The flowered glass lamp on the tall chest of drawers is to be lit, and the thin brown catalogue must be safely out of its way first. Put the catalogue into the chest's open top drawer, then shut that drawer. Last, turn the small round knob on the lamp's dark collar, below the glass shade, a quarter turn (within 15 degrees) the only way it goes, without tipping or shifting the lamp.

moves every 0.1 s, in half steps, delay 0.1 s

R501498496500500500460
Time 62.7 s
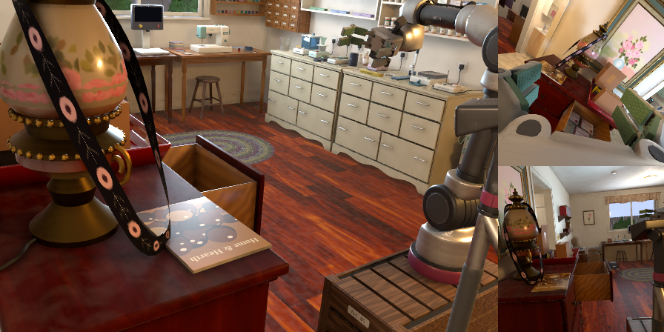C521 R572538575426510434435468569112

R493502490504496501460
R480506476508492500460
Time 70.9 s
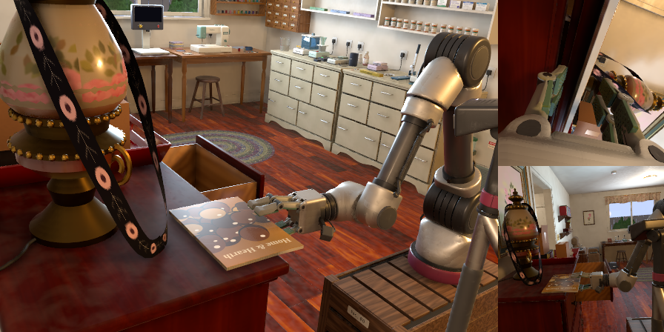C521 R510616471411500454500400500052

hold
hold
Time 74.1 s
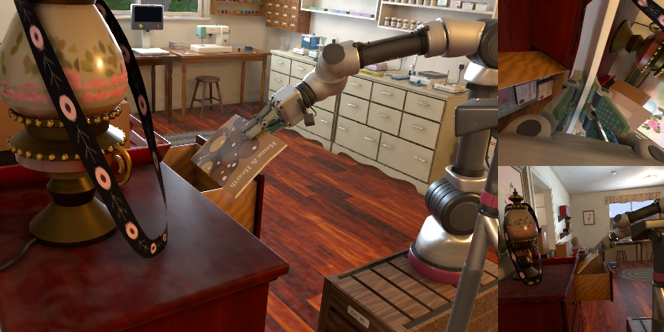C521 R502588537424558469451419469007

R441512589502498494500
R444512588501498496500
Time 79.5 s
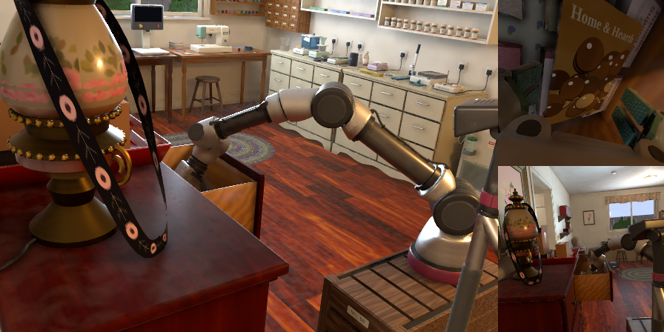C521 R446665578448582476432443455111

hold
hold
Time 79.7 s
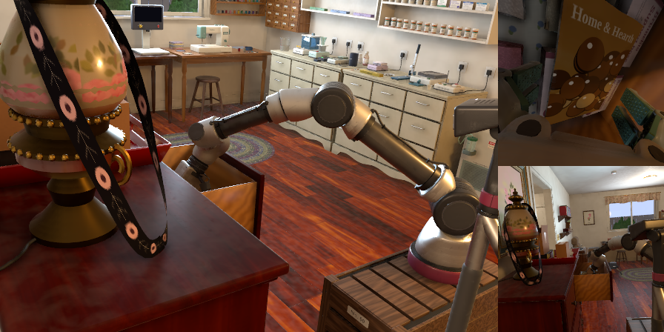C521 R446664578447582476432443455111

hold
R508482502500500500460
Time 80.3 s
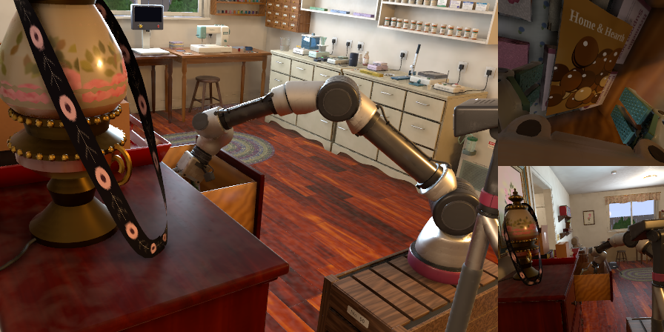C521 R451653581448582475432443455091

R552408521497496495460
R558408523495496495460
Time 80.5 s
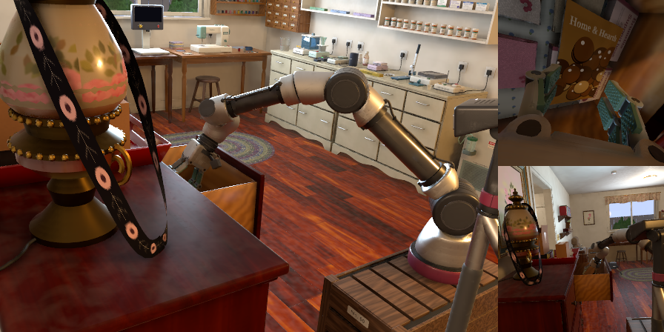C521 R456644583449582474432443454055

R564412524495496495460
R568418530497496495466
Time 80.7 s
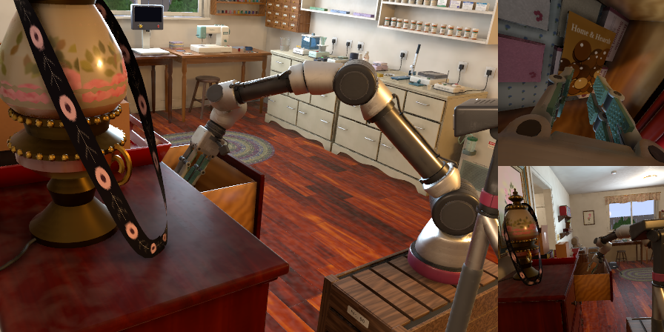C521 R462635586451582472431443454016

R573426535499496496500
R577440543499498496500
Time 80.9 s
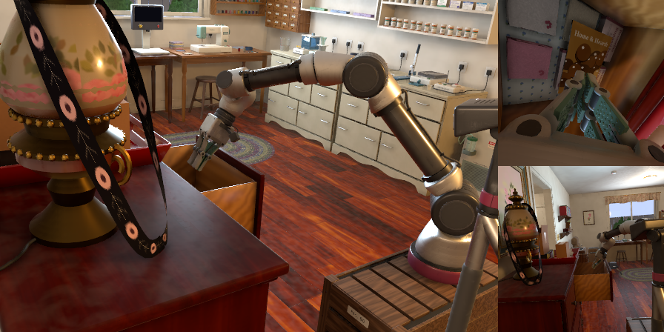C521 R470627590452583471431444454000

R581452550499498496500
R587464554499498496500
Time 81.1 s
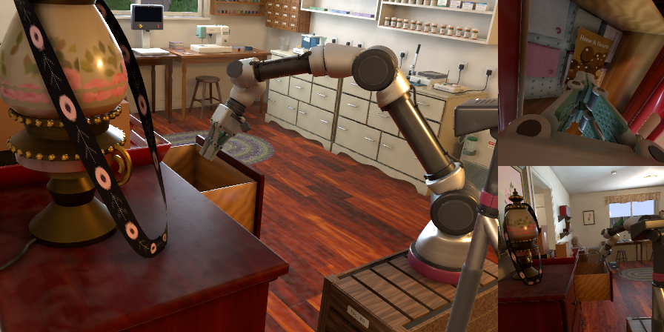C521 R478622595453583471431445454000

R588474554
R586492556501500496500
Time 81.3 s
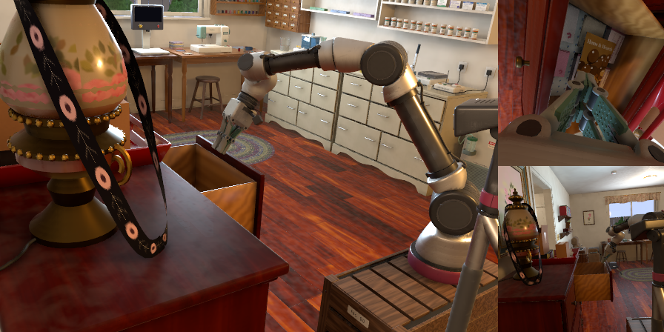C521 R488619601454584470430445454000

R583512553501500496500
R569536543
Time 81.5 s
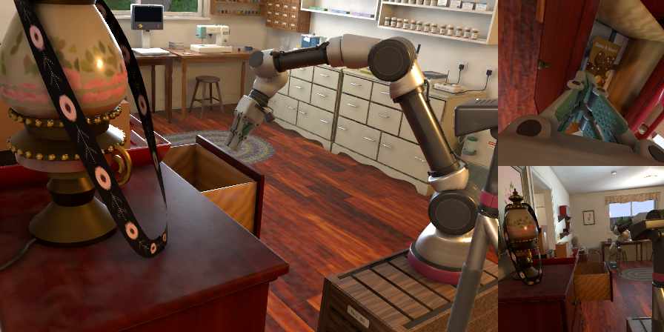C521 R496620607454584471430446454000

R551556531499498498500
R525578515496498499500
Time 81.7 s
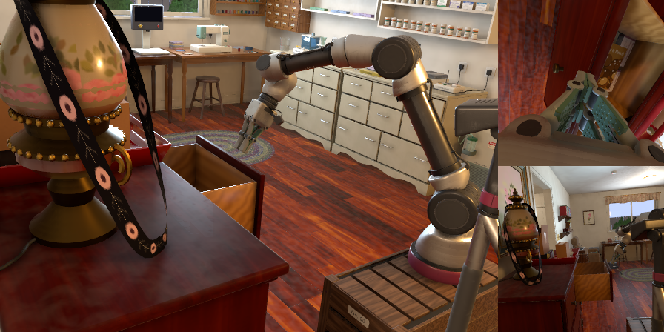C521 R502626610455584470430446453000

R504586499
R485572485498500501500
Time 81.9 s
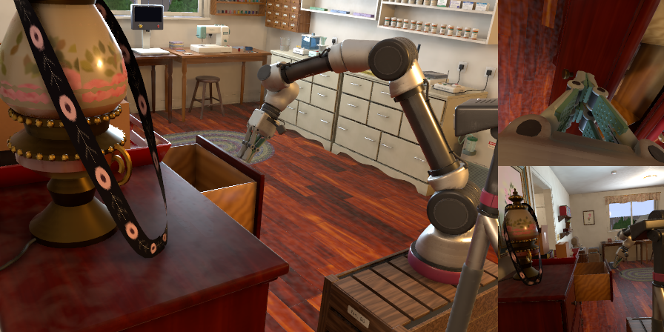C521 R502636611455584469430445454000

R471550477496500505500
R454526466496502507500
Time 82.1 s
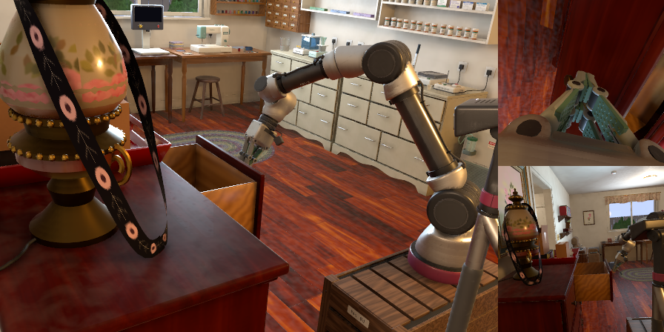C521 R499642609454582467431443455000

R437510457497502510500
R426502448497500512500
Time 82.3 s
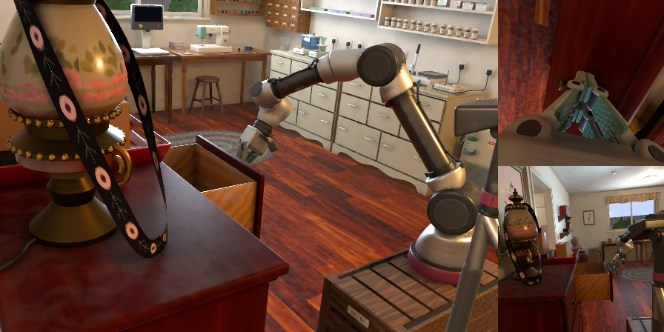C521 R493644605451581467432441456000

R413500442495500511500
R411500439493500510500
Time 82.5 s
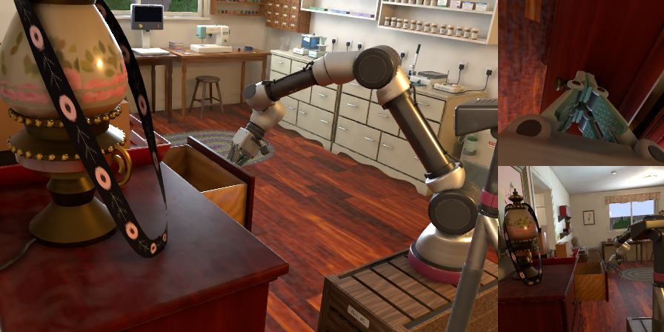C521 R486644600448578466435438457000

R411500439495500511500
R411500439495500509500
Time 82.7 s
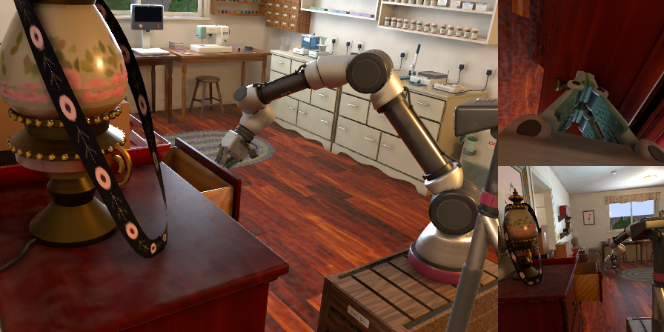C521 R475644593445575464437434459000

R411498439495500509500
R413500440495500511500
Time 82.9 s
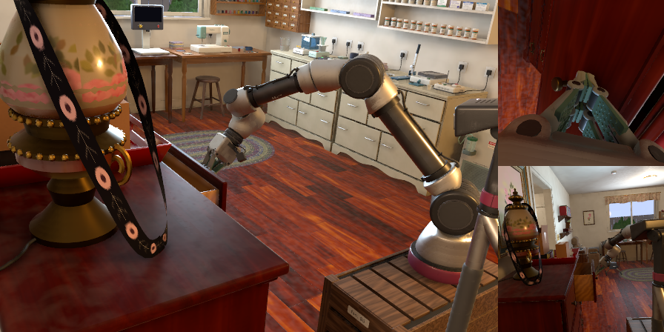C521 R465644586443573462439432460000

R415500442495502511500
R420500446495502511500
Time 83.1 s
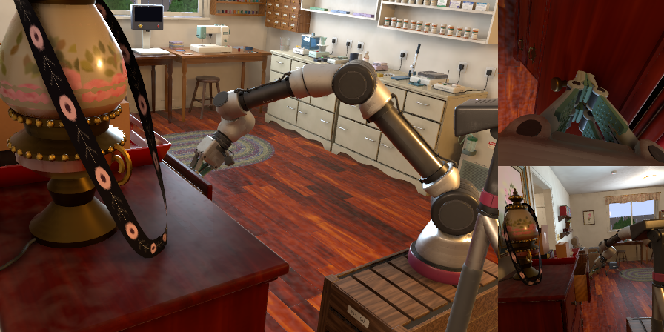C521 R456645580440570461442429462000

R427498450495500511500
R441498458497500510500
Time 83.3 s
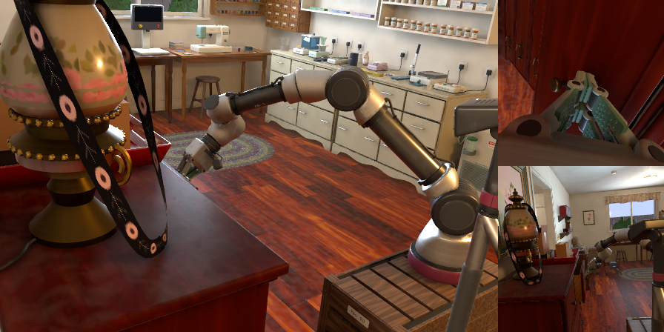C521 R448645575438567460444426463000

R453498468498502506500
R465498476498502506500
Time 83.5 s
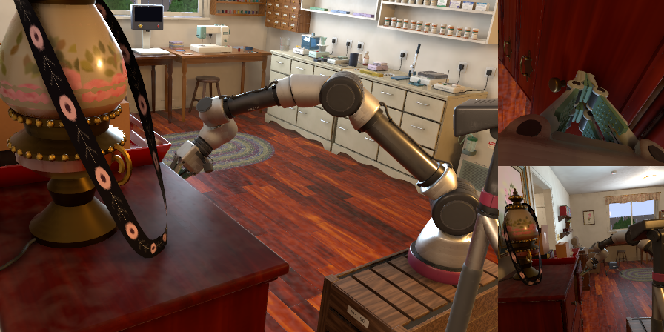C521 R442645571436565460446424464000

R471498479498500506500
R480498484
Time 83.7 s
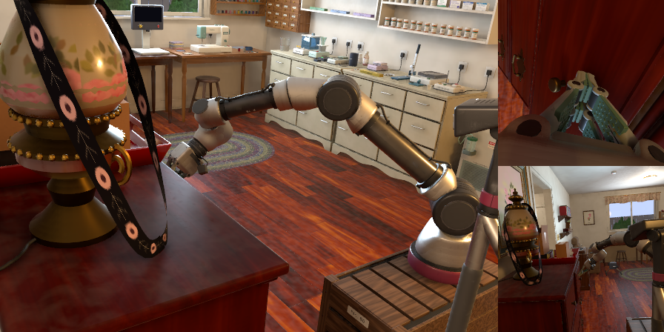C521 R439645569435564459447423464000

R486498490499502502500
R495498495499502502500
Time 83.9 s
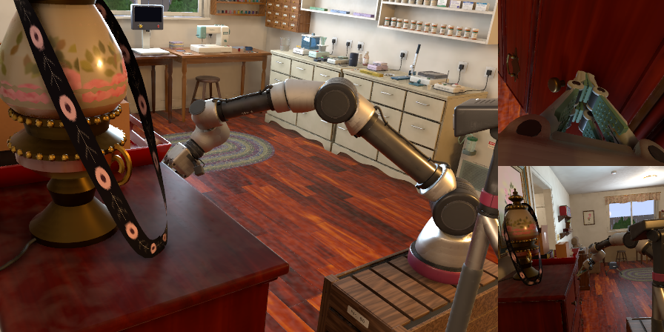C521 R438645568435564459447423464000

hold
hold
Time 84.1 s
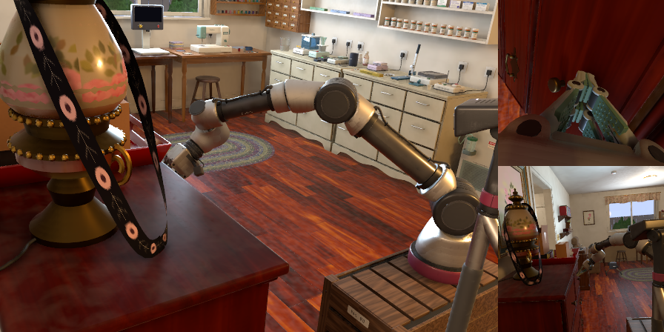C521 R438645568434563459448422465000

R510488503499500502500
R523478509501498504500
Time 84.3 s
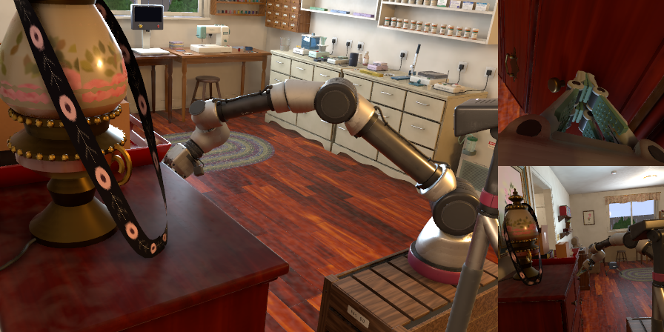C521 R438644568434563459448422465000

R539462515504496509500
R548446520505494512500
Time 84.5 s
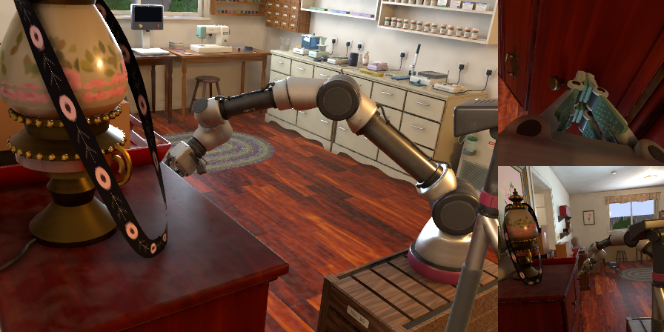C521 R441641569433561458451421463000

R553434519510490517500
R549428516512488522500
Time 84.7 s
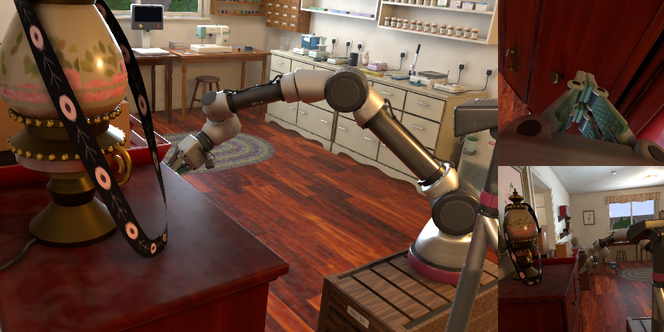C521 R447635572430558458457419459000

R547426511514486525500
R542428506515486527519
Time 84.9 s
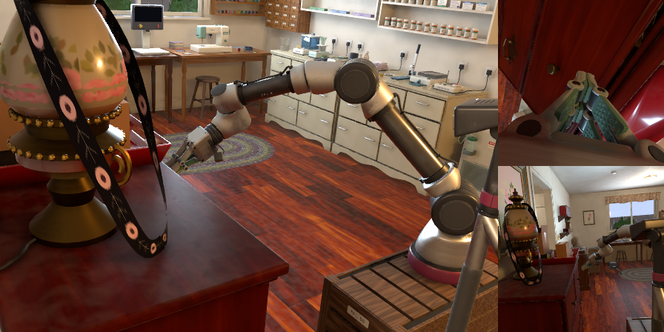C521 R450629573428555458465418455000

R536432498515488529500
R527436491514488531500
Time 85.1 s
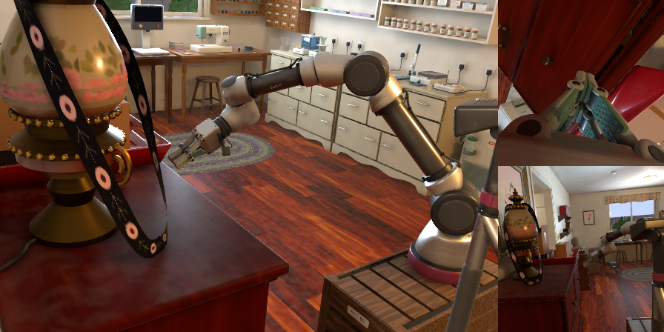C521 R455620573423548458478418447000

R521440485514488531500
R514442479516490532500
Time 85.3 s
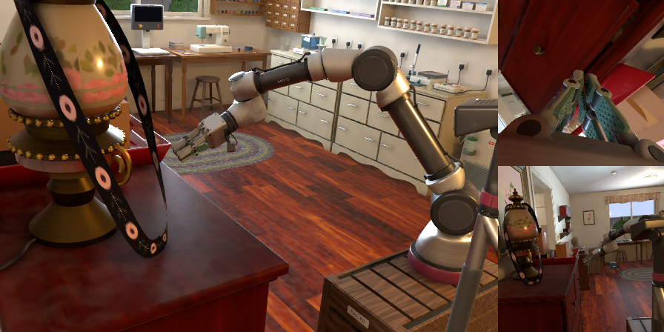C521 R458614572420541457490419442019

R509442476515490534500
R505442476513490533500
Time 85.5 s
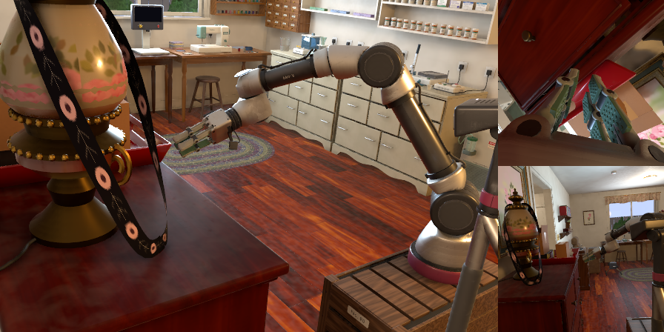C521 R458609570417536457499422438019

R504442478513490533500
R505442476515490534500
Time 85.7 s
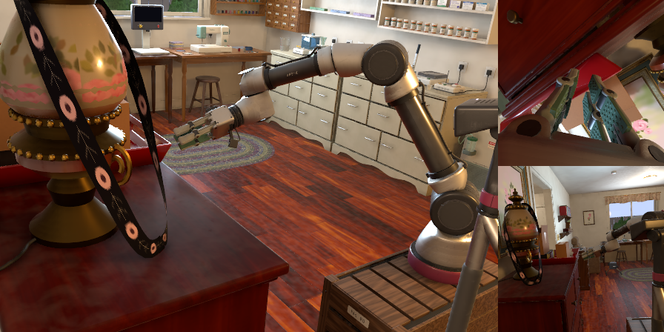C521 R458603567415528456510426434019

R503442476515490534500
R501444473515492534500
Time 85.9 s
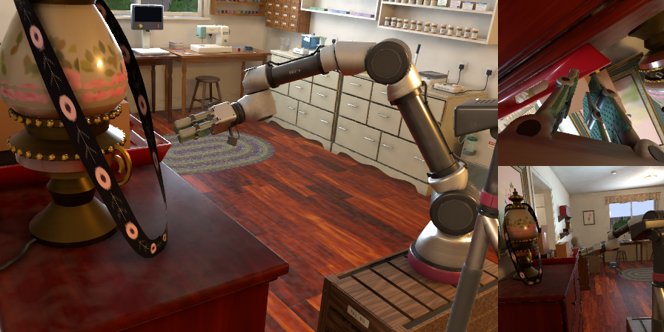C521 R459596564413518454524434429019

R500446471515492534500
R499448466515490534500
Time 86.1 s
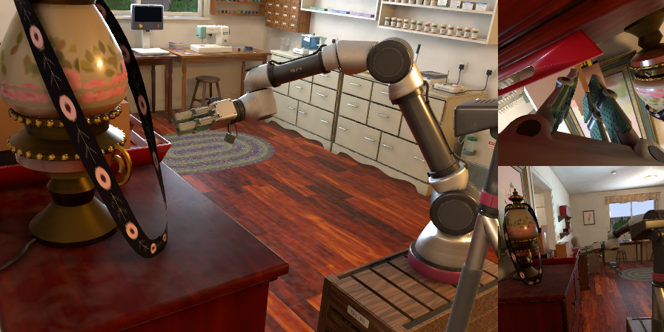C521 R459590561413510452534441426019

R496454457515490534500
R494460446515490534500
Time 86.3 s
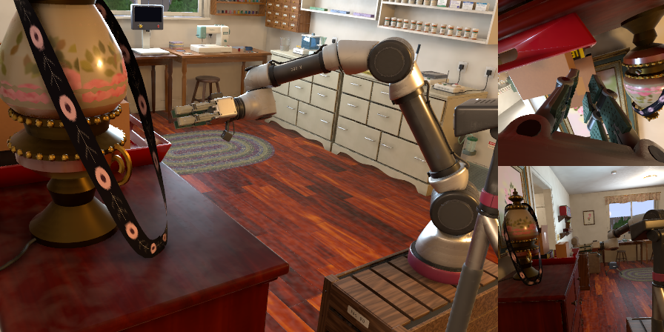C521 R458586557414503450543451424019

R490464439515488534500
R489466437515488534500
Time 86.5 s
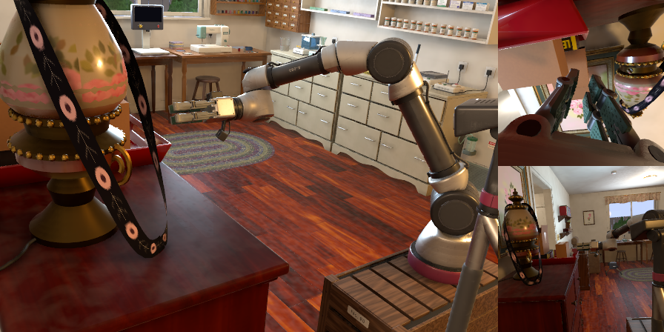C521 R457582550416495446551461423019

R487468436516490532500
R488466434516490532500
